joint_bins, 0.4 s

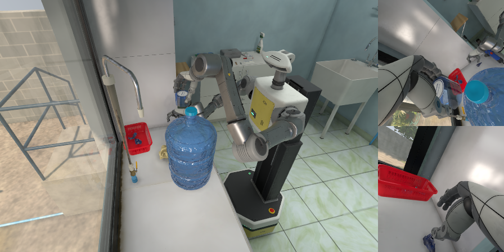R joints 12 46 -33 122 -13 -80 82, 609 -344 120, 43 -7 -90, 78 -48 41, 51, tips 13 17 134, 26 84 136, 7 85 135, -11 43 72. L joints 88 50 -25 102 98 -90 -7, 608 88 587, 29 -7 -96, -18 97 -13, 66, tips 12 -9 134, 25 -90 135, 6 -92 136, -11 -87 131. Torso joints 702. Camera 771 888 1044, -18 -77 -61, -97 23 0

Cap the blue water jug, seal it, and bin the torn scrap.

133 122 131 118 141 115 128 127 128 128 128 128 128 128 128 128 128 128 128 128 117 131 131 146 139 130 150 125 128 128 128 128 128 128 128 128 128 128 128 128 128
